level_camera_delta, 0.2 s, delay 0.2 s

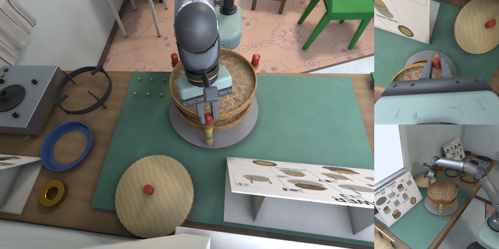R 3 450 255, 6 97 -23, -97 0 -26, 21. Camera 668, -10 88 46, 99 11 0

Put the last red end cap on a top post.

R500511500500500500479
